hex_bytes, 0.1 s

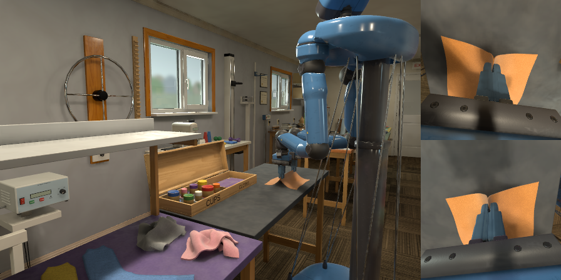R 514 384 1697, 0 100 0, 82 0 -58, 2. L 397 384 1534, 0 100 0, -82 0 58, 2. Base. Camera 441, 0 12 99, 100 1 0

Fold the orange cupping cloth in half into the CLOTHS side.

7FA7FB78E800800800FFF80B7FF78D800800800FFF800800800
